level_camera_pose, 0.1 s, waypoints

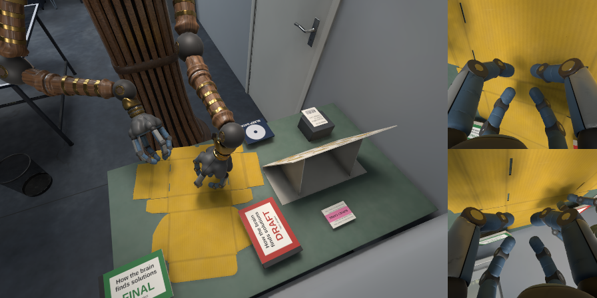R -271 723 488, 40 69 -60, 66 -67 -33, 44, tips 0 -32 179, 32 0 179, 0 32 179, -32 0 179. L -92 789 420, -37 93 -4, 57 26 78, 44, tips 0 32 179, 32 0 179, 0 -32 179, -32 0 179. Base. Camera 849, -2 81 58, 100 2 0
R432681372540569440566433467044t500500500i500500500m500500500r500500500 L477697355463593496557526578044t500500500i500500500m500500500r500500500 B500500500

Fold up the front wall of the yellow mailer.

R440683387540569440566433467044i500500501m500500501r500500501 L477705355463593495557526578044 B500499500
